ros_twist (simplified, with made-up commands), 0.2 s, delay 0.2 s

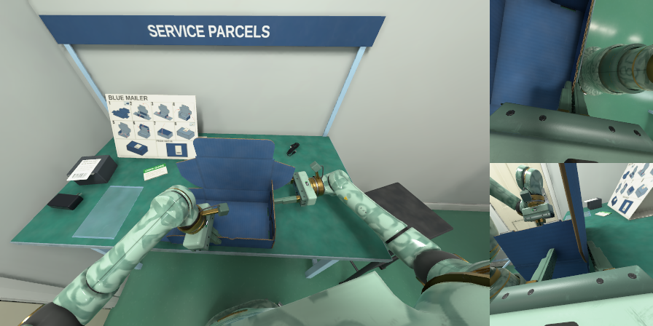R 415 -204 113, 18 97 -14, 98 -18 0, 58. L 333 13 63, -12 -33 -94, -95 31 1, 2. Base. Head -15 46. Camera 138 -22 587, 67 -18 -72, -26 -96 0

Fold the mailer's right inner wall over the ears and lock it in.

right_twist: {linear: {x: 0.017, y: 0.056, z: -0.045}, angular: {x: 0.04, y: 0.01, z: 0.00}}
right_gripper: {position: 0.058}
left_twist: {linear: {x: 0.000, y: 0.000, z: 0.000}, angular: {x: 0.00, y: -0.02, z: 0.01}}
left_gripper: {position: 0.000}
cmd_vel: {linear: {x: 0.000, y: 0.000}, angular: {z: 0.00}}
head: {pan: 0.00, tilt: 0.00}
